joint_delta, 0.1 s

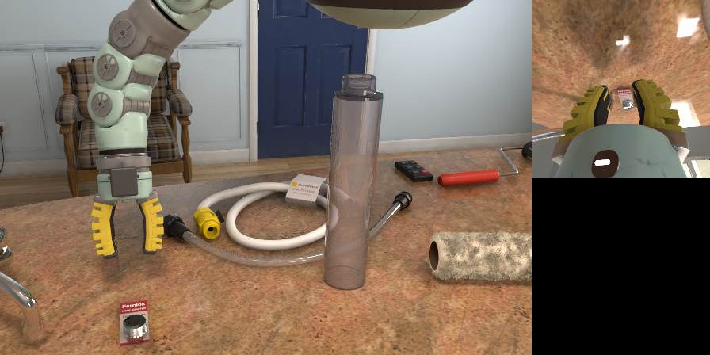R joints 94 31 8 -12 22 -19 -127, 213 -425 57, 34 0 -94, -4 100 -1, 33. Torso joints 778. Camera 839 -372 403, -91 19 -38, 20 98 1

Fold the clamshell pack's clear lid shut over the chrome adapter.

R485513489487411521587497
